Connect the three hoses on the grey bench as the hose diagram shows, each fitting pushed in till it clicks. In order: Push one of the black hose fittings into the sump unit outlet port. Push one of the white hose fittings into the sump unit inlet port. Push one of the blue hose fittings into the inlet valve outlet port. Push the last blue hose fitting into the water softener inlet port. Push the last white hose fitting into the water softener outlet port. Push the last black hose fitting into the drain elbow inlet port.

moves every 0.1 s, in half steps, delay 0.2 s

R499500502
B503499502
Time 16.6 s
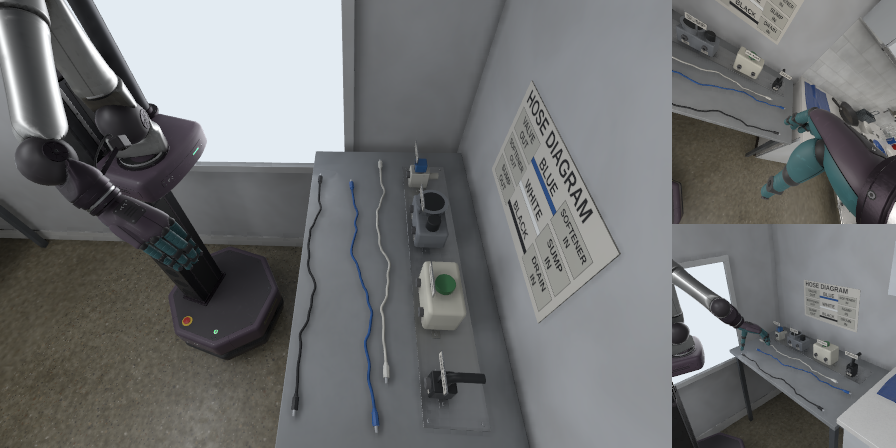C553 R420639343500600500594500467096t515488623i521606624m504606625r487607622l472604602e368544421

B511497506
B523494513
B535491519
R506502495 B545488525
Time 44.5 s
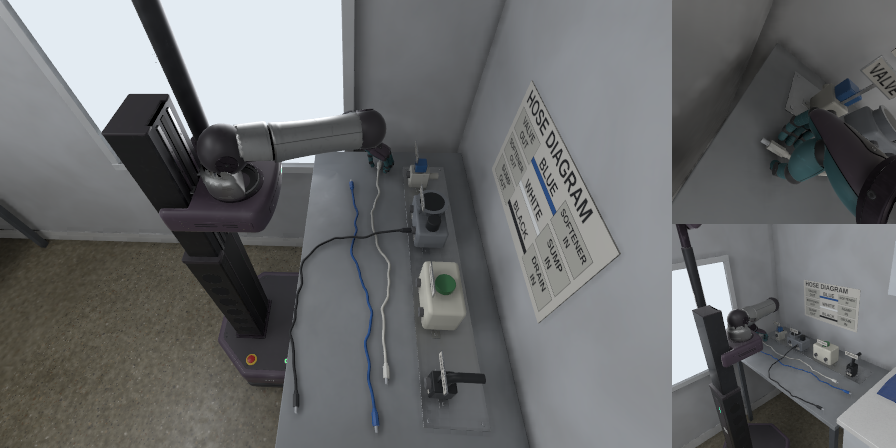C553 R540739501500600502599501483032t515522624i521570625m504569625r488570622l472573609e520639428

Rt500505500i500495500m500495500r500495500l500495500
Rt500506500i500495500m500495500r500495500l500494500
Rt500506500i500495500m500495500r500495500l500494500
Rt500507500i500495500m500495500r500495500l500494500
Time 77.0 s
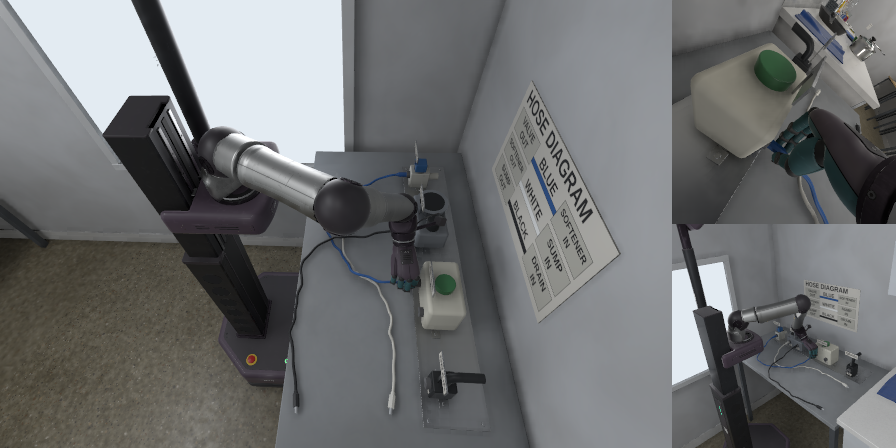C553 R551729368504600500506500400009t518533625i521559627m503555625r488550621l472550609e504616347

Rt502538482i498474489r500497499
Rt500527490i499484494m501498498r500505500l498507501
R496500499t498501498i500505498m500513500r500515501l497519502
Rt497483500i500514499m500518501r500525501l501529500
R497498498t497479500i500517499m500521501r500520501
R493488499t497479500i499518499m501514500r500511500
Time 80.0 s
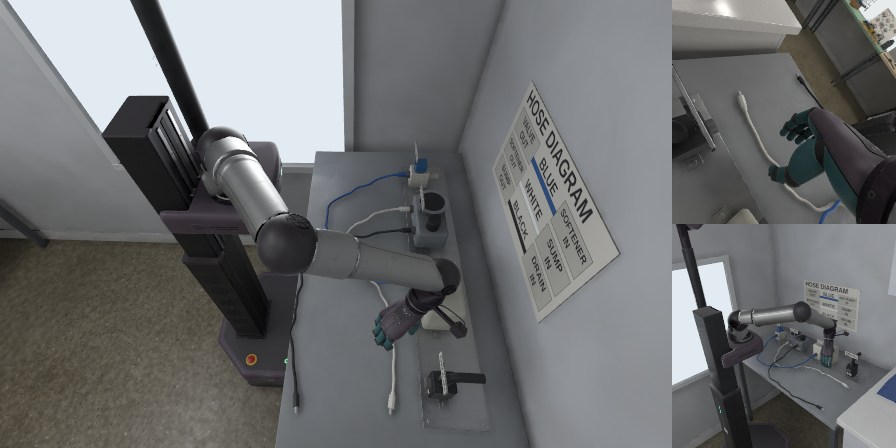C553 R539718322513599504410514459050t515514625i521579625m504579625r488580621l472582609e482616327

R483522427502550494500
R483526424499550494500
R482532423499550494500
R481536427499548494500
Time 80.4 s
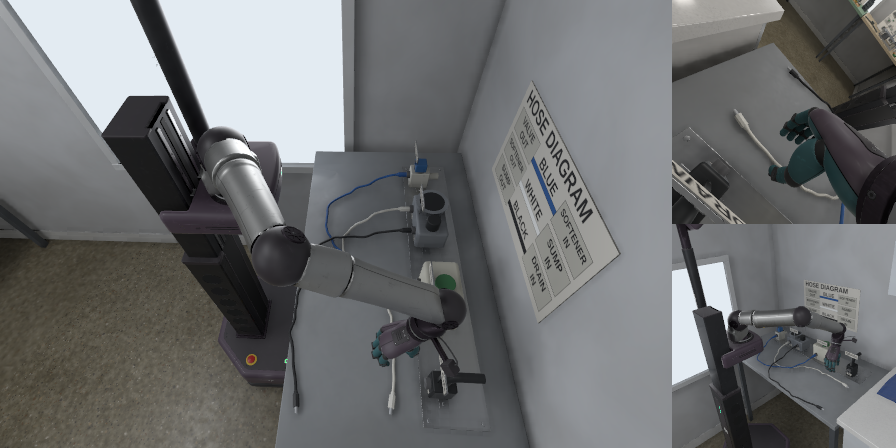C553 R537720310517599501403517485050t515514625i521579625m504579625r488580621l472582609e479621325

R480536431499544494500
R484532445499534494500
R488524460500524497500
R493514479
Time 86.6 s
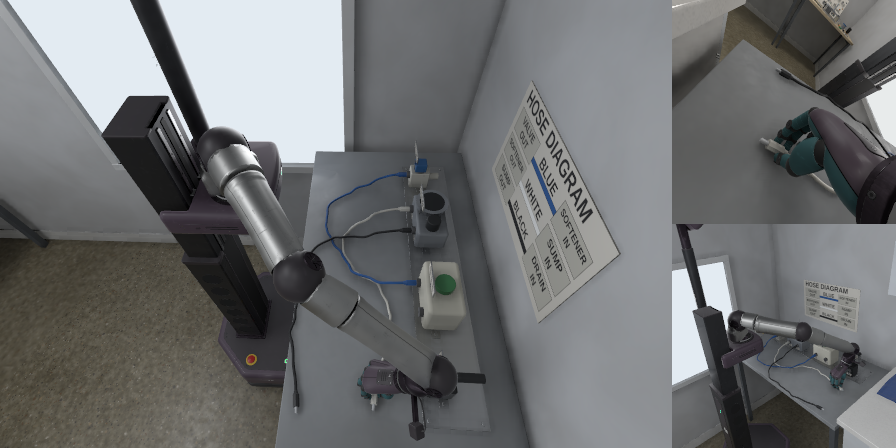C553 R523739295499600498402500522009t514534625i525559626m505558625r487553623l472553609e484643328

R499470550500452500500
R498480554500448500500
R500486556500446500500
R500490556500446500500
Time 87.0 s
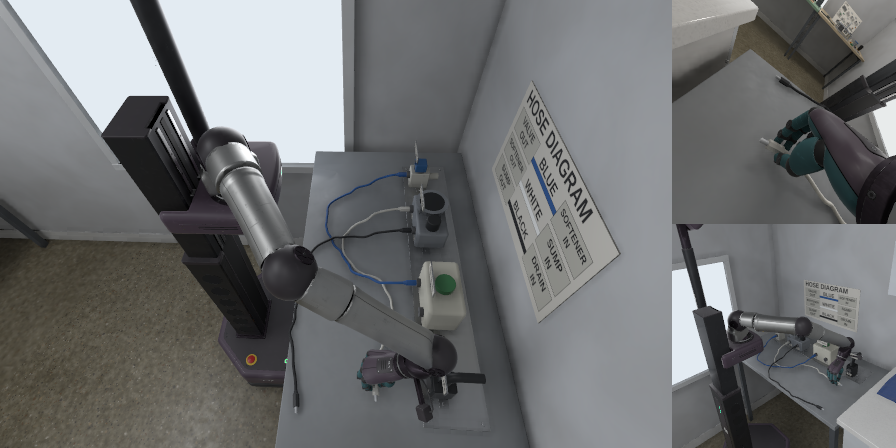C553 R523732300500600498400500504009t514534625i525559626m505558625r487553623l472553609e481633325

R500490556500446500500e496464499
R500492556500448500500
R500492556501448498500
R501490554501448498500
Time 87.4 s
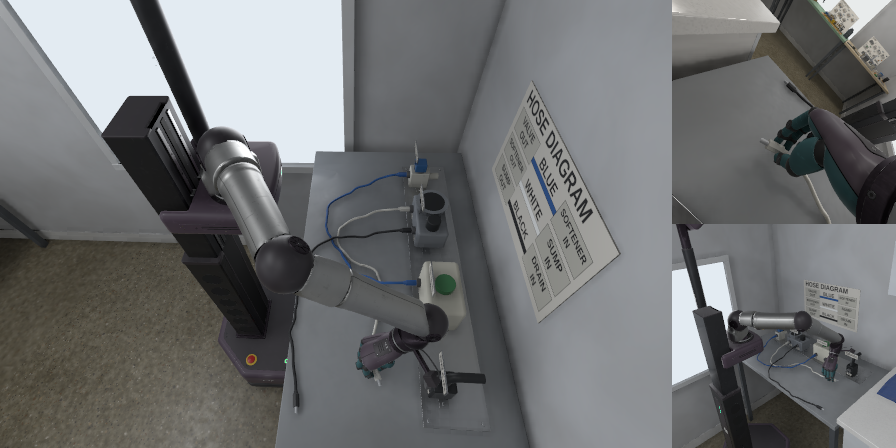C553 R523731309500600498403500475009t514534625i525559626m505558625r487553623l472553609e480626325

R500490556500446500500
R500490556500446500500
R502492557500446500500
R503492555500446500500
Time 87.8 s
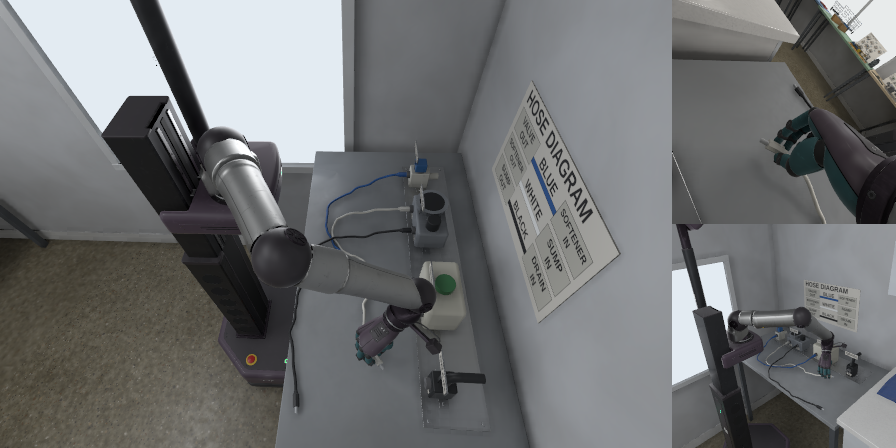C553 R524729317501600498414500449009t514534625i525559626m505558625r487553623l472553609e480621325

R500492556500446500500
R500490556500446500500
R500492556500448500500e505476509
R503492555500448500500e508484509
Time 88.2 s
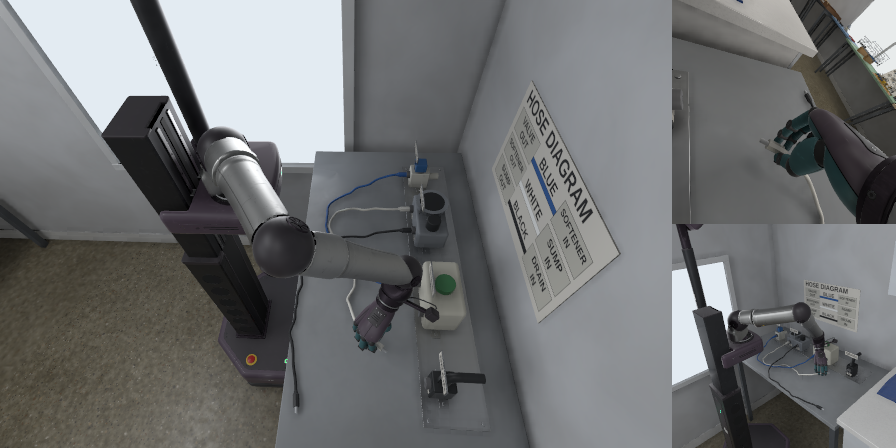C553 R524728325501600499433500426009t514534625i525559626m505558625r487553623l472553609e481615327

R507496556500448500500e511482511
R512498557500446500500e516488512
R516502558500446500500e522490517
R522506557500450500500
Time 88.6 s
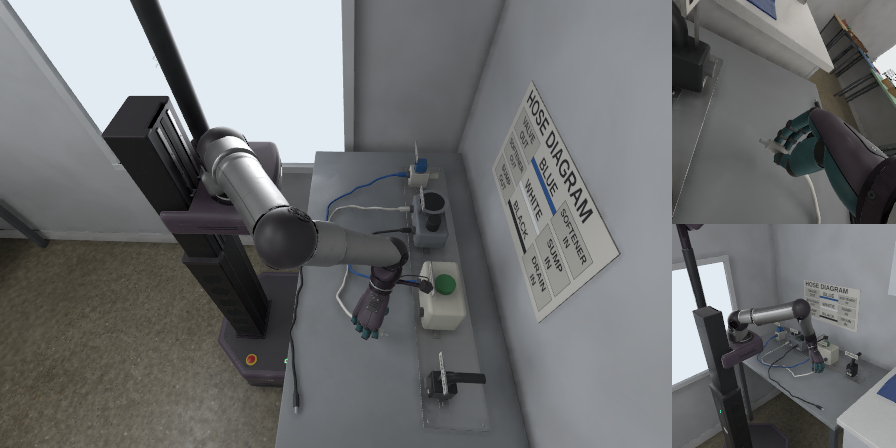C553 R525727334502600499456500410009t514534625i525559626m505558625r487553623l472553609e482612329

R527508554501454498500
R524510544501464498500
R518508532500474500500
R511506519500484500500
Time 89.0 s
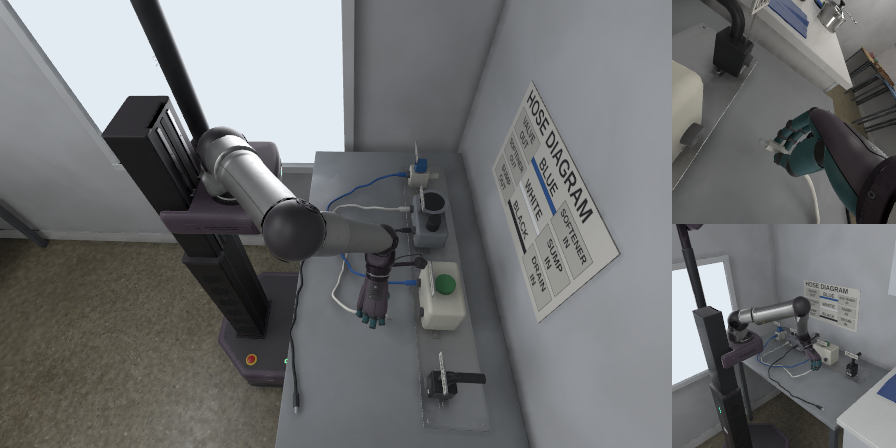C553 R528728342502600500483500401009t514534625i525559626m505558625r487553623l472553609e486611331

hold
hold
R499498502
hold
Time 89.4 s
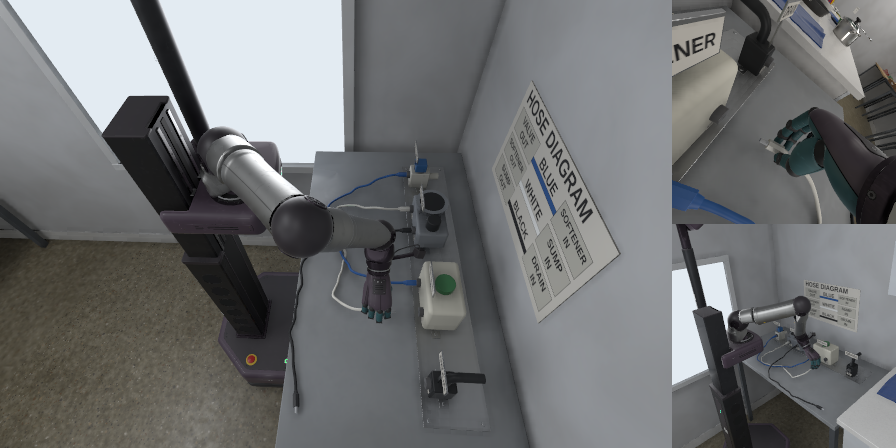C553 R531729346502600500495500400009t514534625i525559626m505558625r487553623l472553609e488611333

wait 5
R516498499500504500500
R536496500500508503500
R560494498500512503500
R574494499500512503500e533522520
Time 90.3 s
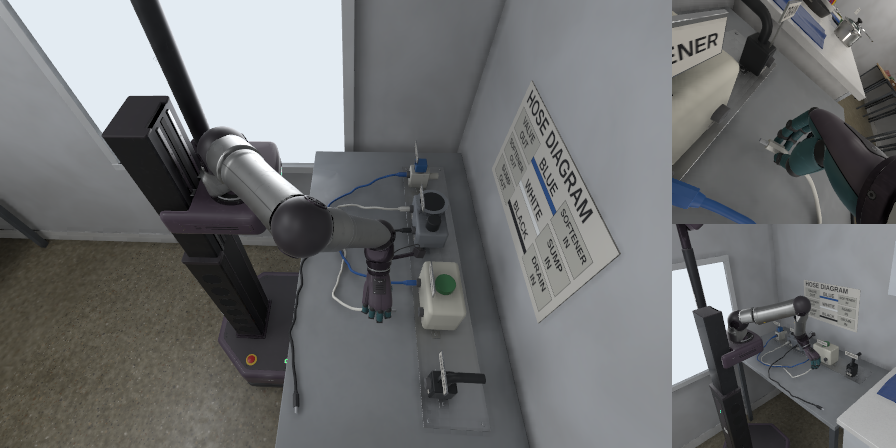C553 R531729346502600500495500400009t514534625i525559626m505558625r487553623l472553609e489611333

R567496499500510503500
R553496500
R541498499
R536498500
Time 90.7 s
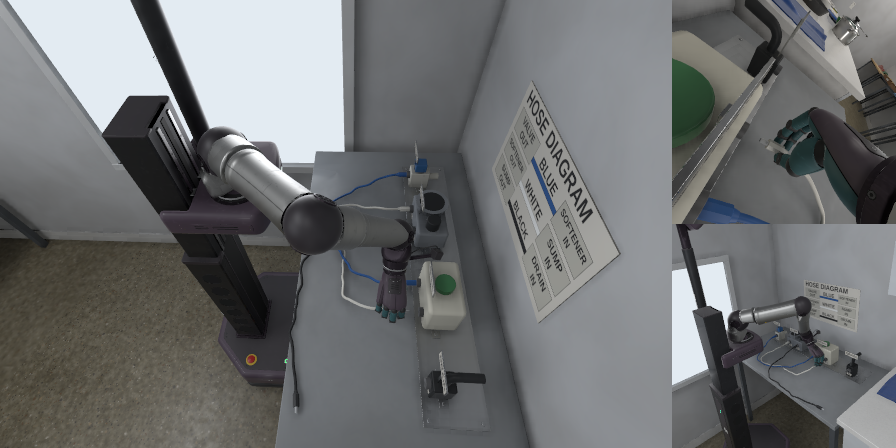C553 R541729346500600500489500401009t514534625i525559626m505558625r487553623l472553609e493614336

R536498500
R537498501
R540496503
R539496508
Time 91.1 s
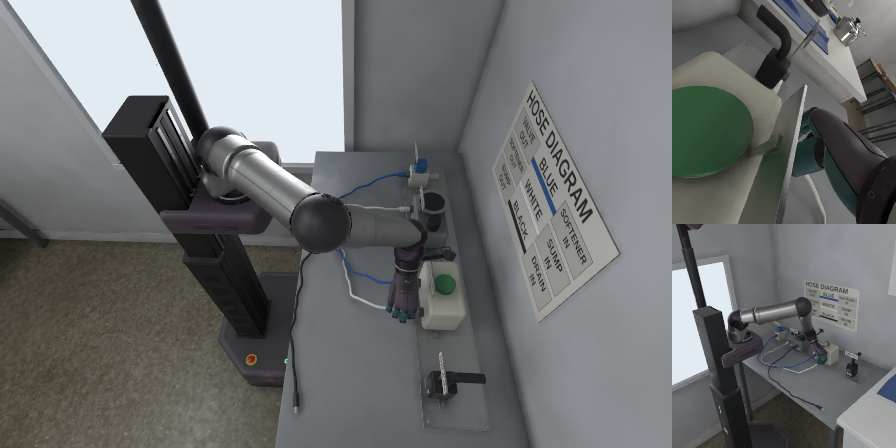C553 R547729346499600500488500401009t514534625i525559626m505558625r487553623l472553609e496616338

R537494508
R529496508
R514496505
R503496502
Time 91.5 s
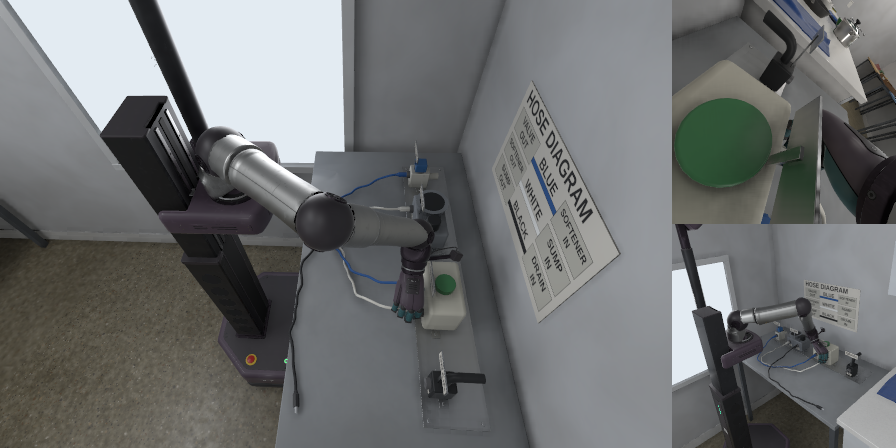C553 R550729346498600500487500401009t512535624i525559626m505559626r487554623l472553609e498617340

R493498499
R486498499
R486498499500498497500
hold
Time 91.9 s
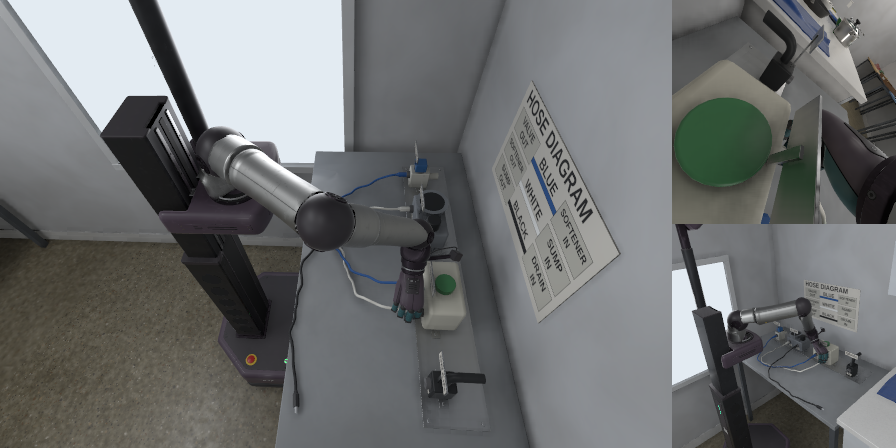C553 R550729346499600500487500401009t512535624i525559626m505559626r487554623l472553609e498617340

hold
hold
hold
Rt505534485i494480492m500491496r501496498l499502501
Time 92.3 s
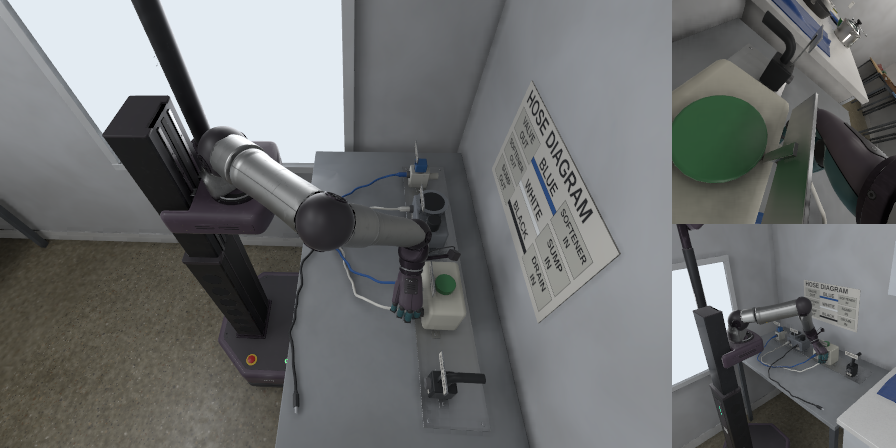C553 R550729346500600500488500401009t514535624i525559626m505558626r487554623l472553609e497616339

R494498501t503514495i496494497m499503499r500508500l498511502
Rt501489500i497513499m499512500r500517500l498520502
Rt501479500i500516499m499517500r501520499l500522500
R491488498t501476500i500519499m500517500r501515499
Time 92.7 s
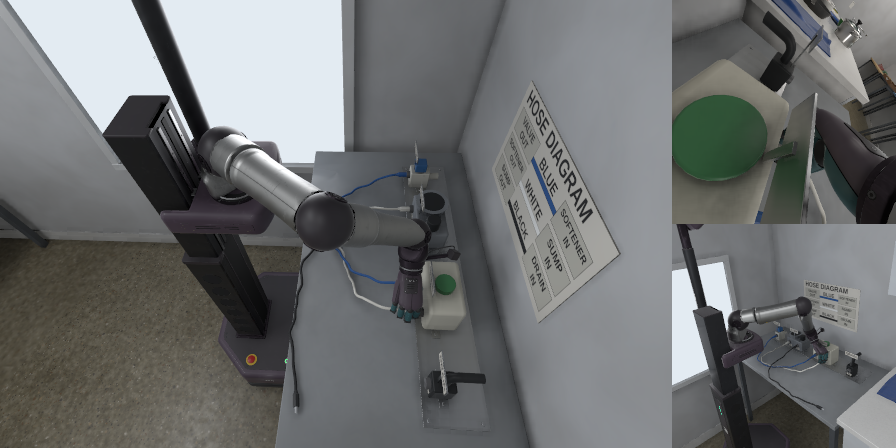C553 R550729346500600500488500401011t514535624i521561626m504560625r487558623l471560610e497616339

R486472499500502500500t500485500i500511500r500511499l502509499e486484492
R468450496500506500500t500496500l501505499e473462486
R449432488500512500500e457446480
R428438469500524500500e446448471
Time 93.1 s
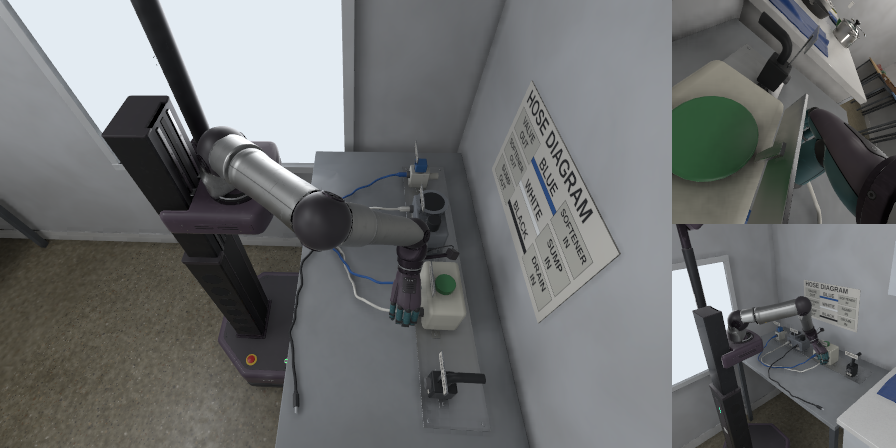C553 R548727346500600500488500401052t515513624i521580625m504579625r488577622l472579610e496615338

R413456453500538500500t500501500e440460466
R405478439500548500500e440478463
R403490435500552500500e440488463
R405496434500554500500
